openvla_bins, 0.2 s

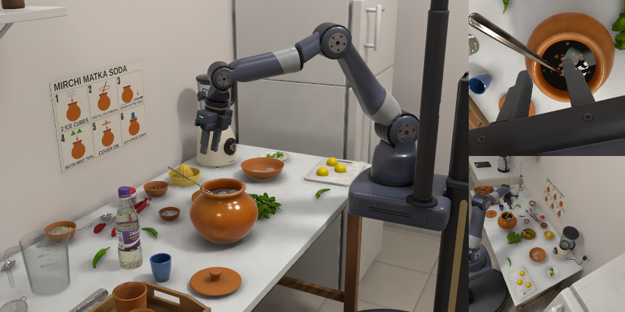R -74 -22 1674, -17 92 36, 62 -18 76, 37. Base. Camera 817, -3 -94 -33

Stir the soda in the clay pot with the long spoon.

98 122 119 140 76 127 86 128 128 128
